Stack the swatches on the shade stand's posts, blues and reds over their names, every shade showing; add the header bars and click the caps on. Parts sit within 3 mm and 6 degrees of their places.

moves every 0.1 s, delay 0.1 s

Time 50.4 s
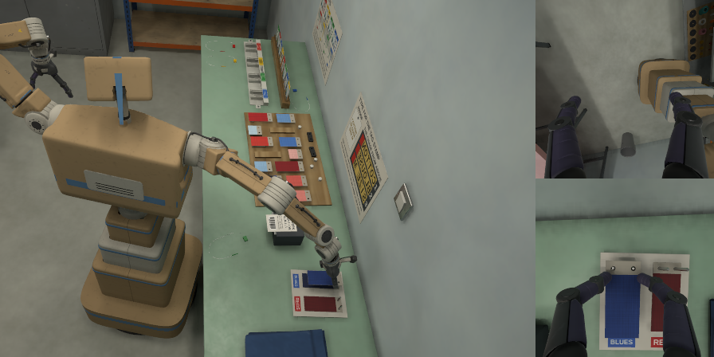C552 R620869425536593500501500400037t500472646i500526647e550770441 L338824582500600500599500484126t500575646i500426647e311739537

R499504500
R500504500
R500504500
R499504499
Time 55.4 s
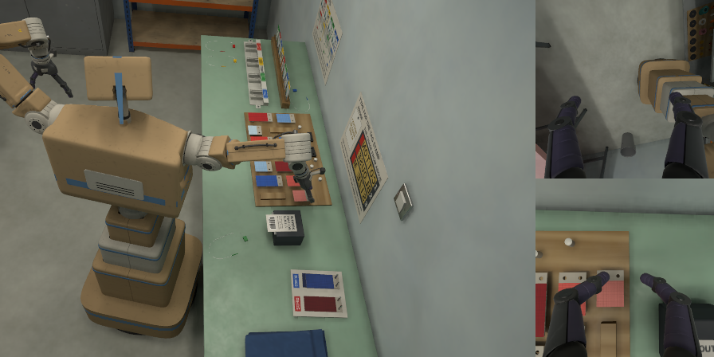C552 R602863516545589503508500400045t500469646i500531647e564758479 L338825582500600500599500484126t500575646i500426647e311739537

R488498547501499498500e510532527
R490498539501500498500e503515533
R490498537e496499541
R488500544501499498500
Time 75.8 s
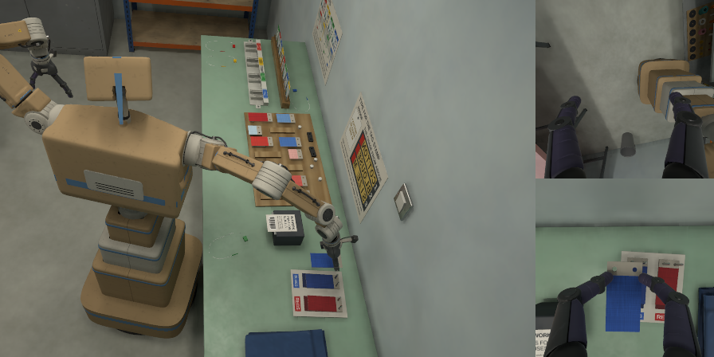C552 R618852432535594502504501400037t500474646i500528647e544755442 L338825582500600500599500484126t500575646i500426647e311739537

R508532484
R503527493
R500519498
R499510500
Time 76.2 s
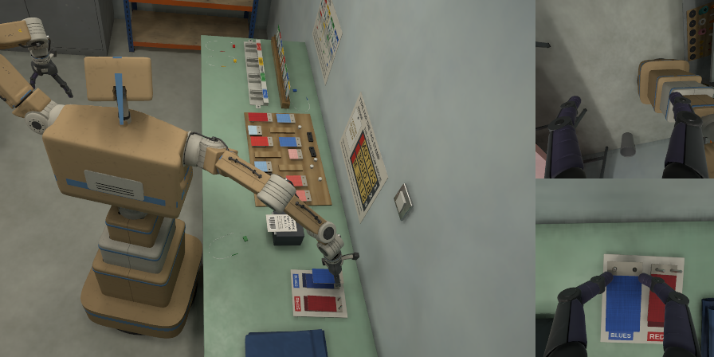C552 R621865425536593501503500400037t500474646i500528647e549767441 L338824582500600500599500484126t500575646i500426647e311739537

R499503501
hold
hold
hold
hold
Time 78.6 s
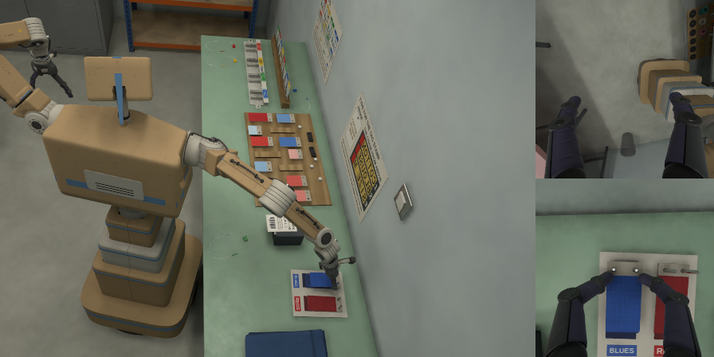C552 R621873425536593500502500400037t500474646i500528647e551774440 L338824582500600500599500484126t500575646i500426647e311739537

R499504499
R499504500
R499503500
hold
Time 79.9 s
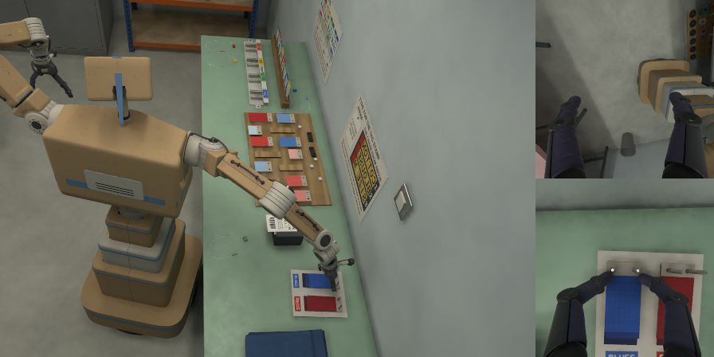C552 R621876425536593500502499400038t500473646i500527647e551776440 L338824582500600500599500484126t500575646i500426647e311739537

Rt500497500i500503500
Ri500501500
R499495499t500501500
R499488499
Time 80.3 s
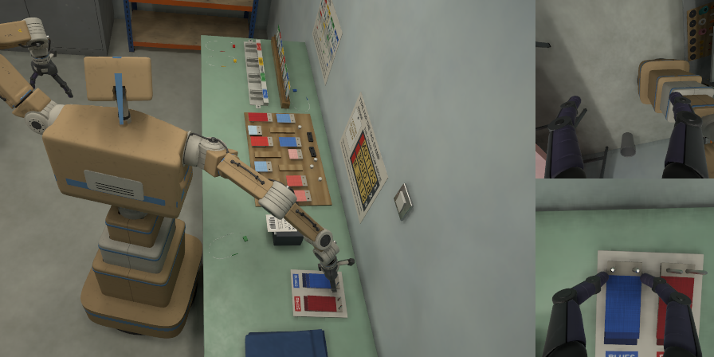C552 R621876425536593500502499400046t500468646i500531647e551776440 L338824582500600500599500484126t500575646i500426647e311739537

R499480502e495486499
R499472509e494480500
R499472521500499499500
R497480537
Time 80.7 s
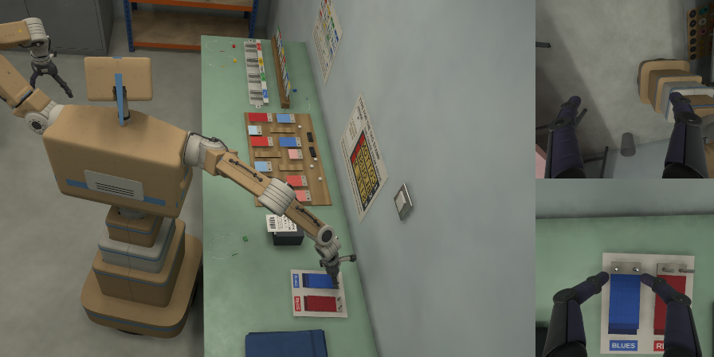C552 R621868427536593500502499400045t500469646i500531647e550770440 L338825582500600500599500484126t500575646i500426647e311739537

R496490549501499499500
R496496553501499499500
R496498554501499499500
R495499553501499499500e507497512
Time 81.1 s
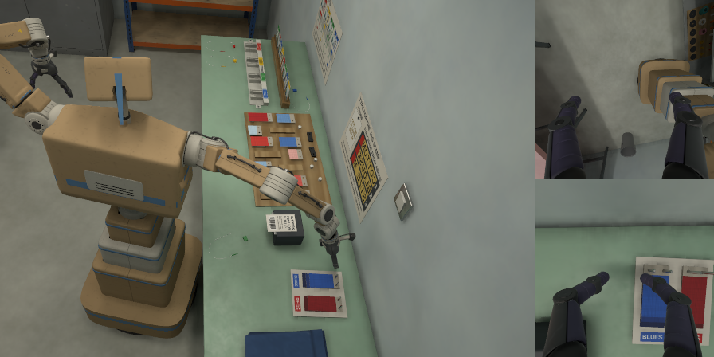C552 R621863446538593500503499400045t500469646i500531647e550762445 L338825582500600500599500484126t500575646i500426647e311739537

R494499554501499498500e509501512
R494499554
R493499553500499499500
R492499552500499499500
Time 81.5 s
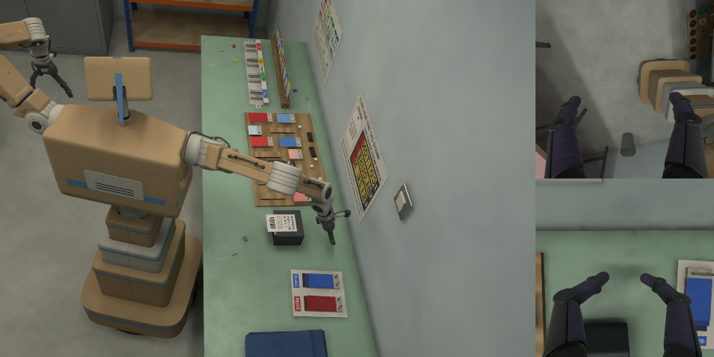C552 R620863470540592501504500400045t500469646i500531647e555761451 L338824582500600500599500484126t500575646i500426647e311739537

R492498553501499498500
R491498552501499498500e513512519
R490499552e514516521
R490499552500499499500e515519524
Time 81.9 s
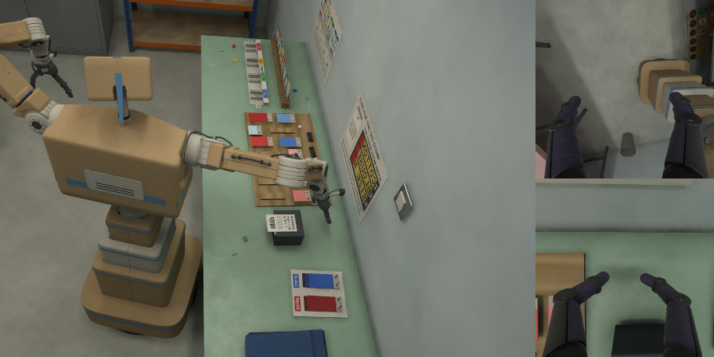C552 R618863493542591502506500400045t500469646i500531647e561764460 L338825583500600500599500484126t500575646i500426647e311739537

R489499552500499498500
R488499552500499498500
R487499552
R486499551501499499500
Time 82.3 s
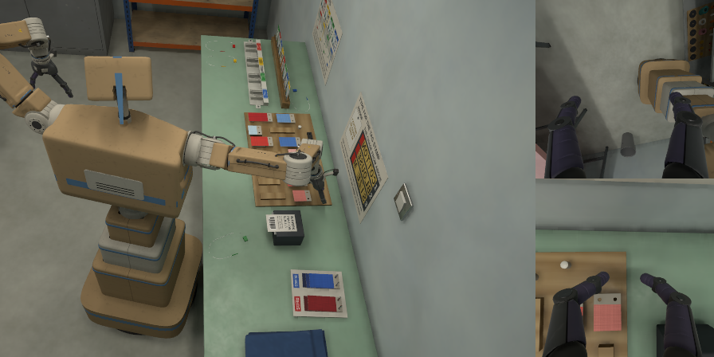C552 R614863517543590503507500400045t500469646i500531647e567773471 L338825582500600500599500484126t500575646i500426647e311739537

R486498547501499498500
R489498535
R491499526
R492500523e500517524
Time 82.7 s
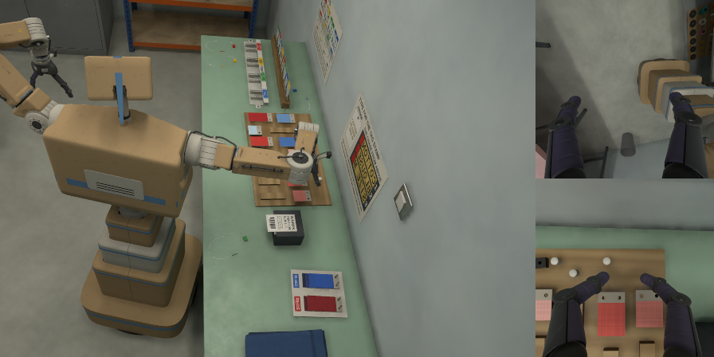C552 R610863536545589504508500400045t500469646i500531647e571787483 L338825583500600500599500483126t500575646i500426647e310739536

R492500522500499499500e499509524
R490498530e498503531
R487498538500499498500e495497541
R485496546e491495547
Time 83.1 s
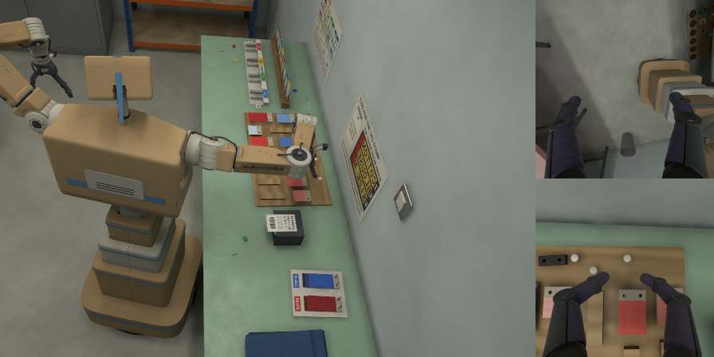C552 R607864548545589504509500400045t500469646i500531647e571792494 L338825582500600500599500484126t500575646i500426647e310739536

R483496548501499498500e487495548
R480498550e482493551
R481498549500499498500e477492551
R481499549500499498500e472494550
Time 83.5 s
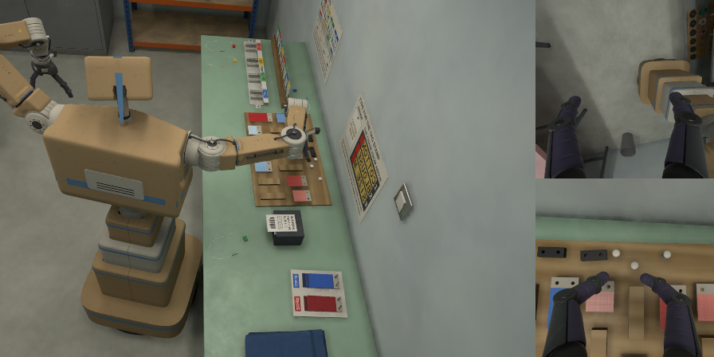C552 R601864569547588505510500401045t500469646i500531647e566789515 L338825583500600500599500484126t500575646i500426647e310739536

R481503548501499498500e467500548
R483509541501499498500
R485515531
R490517518501499499500
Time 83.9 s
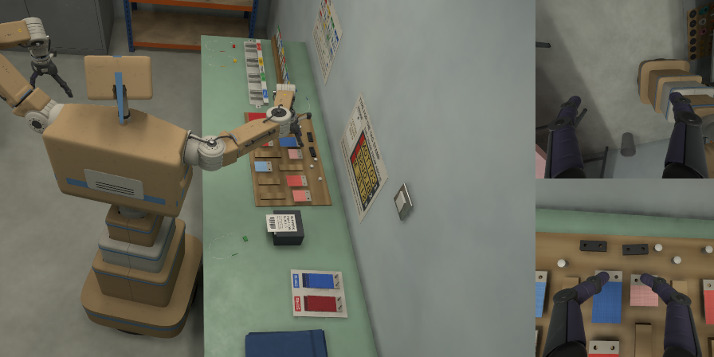C552 R595865590549587505511499401045t500469646i500531647e554789537 L338825583500600500599500484126t500575646i500426647e310739536

R494515507
R497510501
hold
hold
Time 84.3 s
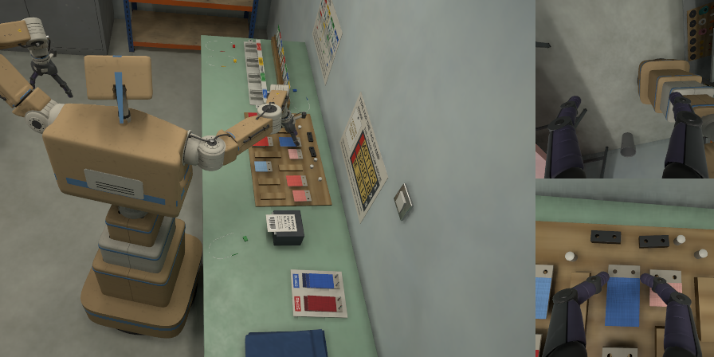C552 R593872596549587506512500401045t500469646i500531647e548793542 L338825582500600500599500484126t500575646i500426647e310739536

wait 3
R500499498
R500499497
hold
hold
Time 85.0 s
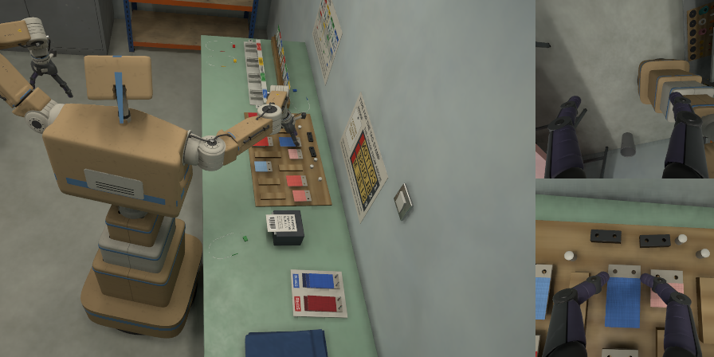C552 R593872596550587506512500401045t500469646i500531647e549793542 L338825583500600500599500484126t500575646i500426647e310739536

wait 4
R499502499
R498505500
R498505499
R499503499
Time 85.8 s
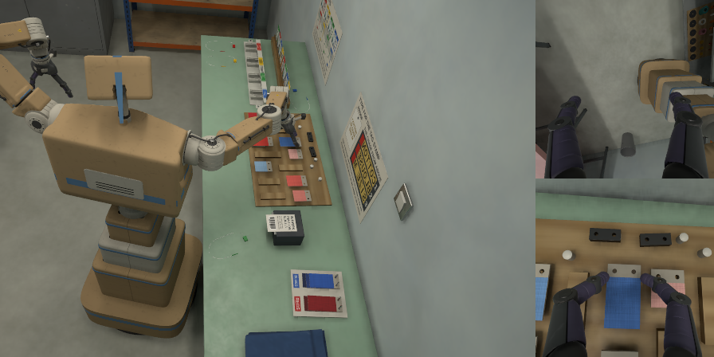C552 R592874596549587506512500401045t500469646i500531647e548794542 L338825582500600500599500484126t500575646i500426647e310739536

R500501498500501500500
hold
hold
hold
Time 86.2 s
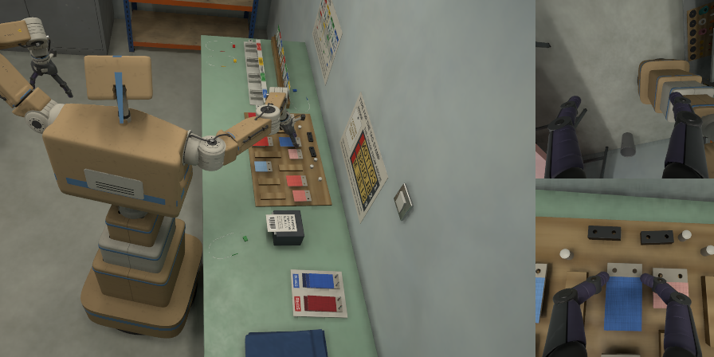C552 R592875596549587506511500401045t500469646i500531647e547795543 L338825583500600500599500484126t500575646i500426647e310739536

Rt500509500i500495500
hold
Rt500504500i500495500
Ri500499500
Rt500510497i500483495
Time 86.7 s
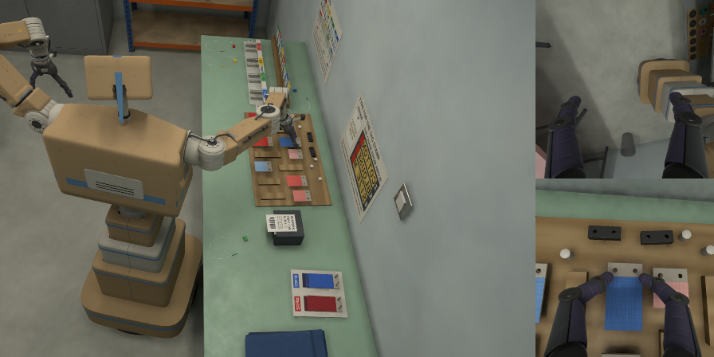C552 R592875596550587506511500401037t500475646i500529647e547795543 L338825583500600500599500484126t500575646i500426647e310739536

Rt500521492i500469488
Rt500529487i500459480
hold
R500494498
R502487498
R506479493
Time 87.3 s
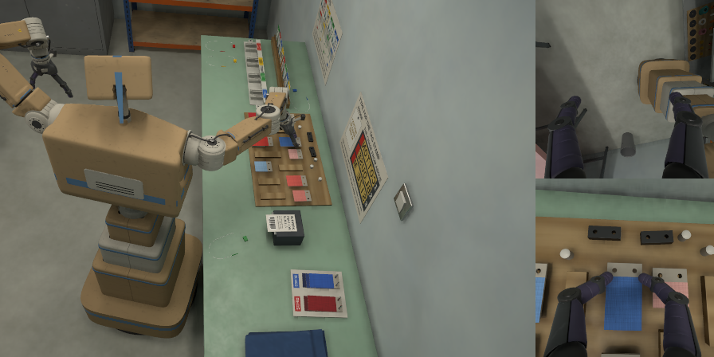C552 R592874596550587506512500401037t500474646i500528647e548795543 L338825583500600500599500484126t500575646i500426647e310739536

R511475484
R516477473
R521483462500501500500
R525490454
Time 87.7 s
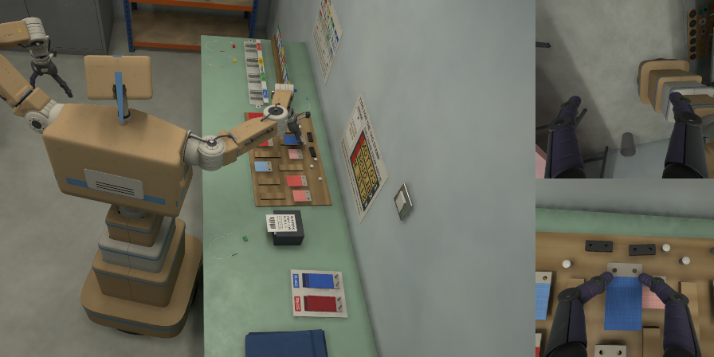C552 R597865590550587506512500401037t500474646i500528647e555789535 L338825583500600500599500484126t500575646i500426647e310739536

R525496451500501500500
R524498451
R522498453500501500500
R522499451
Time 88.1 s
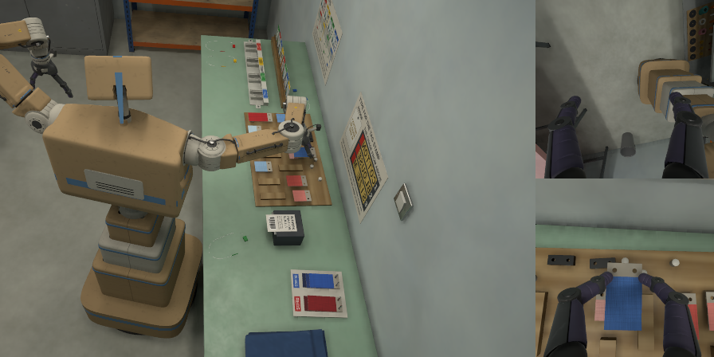C552 R606863569550586506510501401037t500474646i500528647e567788515 L338825582500600500599500484126t500575646i500426647e310739536

R522499450499501501500
R520498449
R518498450500501500500
R517498450
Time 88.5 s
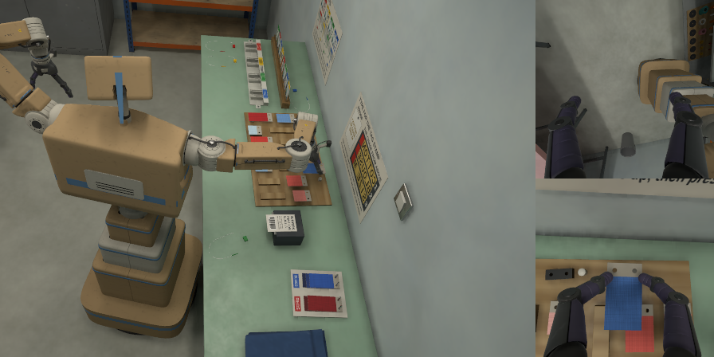C552 R615863547550587505509500400037t500474646i500528647e571788494 L338825582500600500599500484126t500575646i500426647e310739536

R517498449500501500500
R515499450500502500500e495504457
R513499448
R511498448
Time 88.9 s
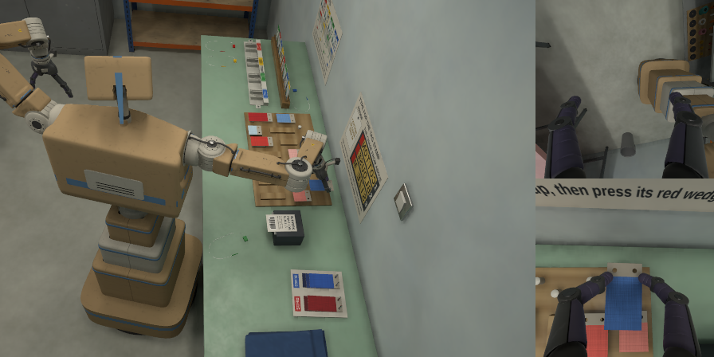C552 R621863525550587504507500400037t500474646i500528647e570789474 L338825582500600500599500484126t500575646i500426647e310739537

R510498447
R509498446500501500500e484502460
R507498446e481504462
R505498446500501500500e480503464 Le500499501
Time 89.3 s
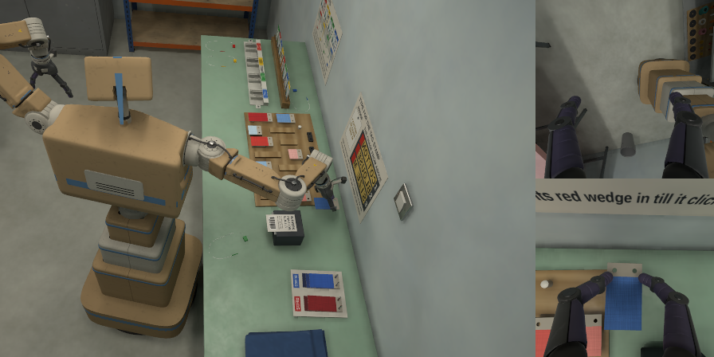C552 R625863502550587503506500400037t500474646i500528647e563790456 L338825582500600500599500484126t500575646i500426647e311739536

R504498446e479501466
R502499448500501500500e479500470
R501499446e477501472
R500497446500501500500
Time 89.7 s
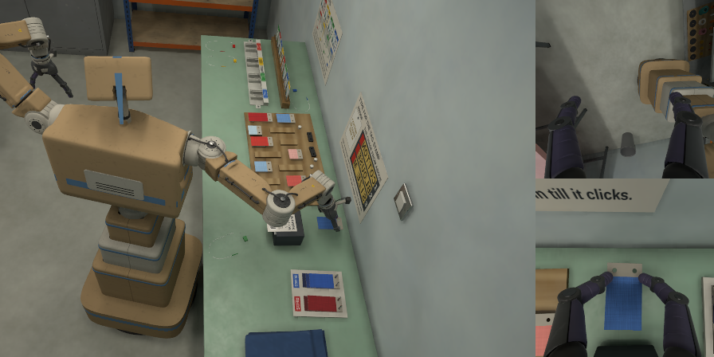C552 R626863479550587503505500400037t500474646i500528647e553791441 L338825582500600500599500484126t500575646i500426647e311739537

R498498446500501500500
R497499446500502499500e479489480
R496499447e483480485
R496499447e486473490
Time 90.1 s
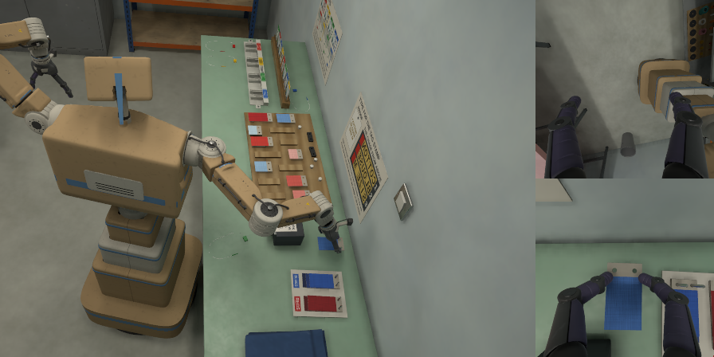C552 R625863456550587502504500400037t500474646i500528647e543788431 L338825582500600500599500484126t500575646i500426647e311739537

R496499448500501500500e489475494
R495500451e493481497
R496503460e496488499
R496505472e499495500
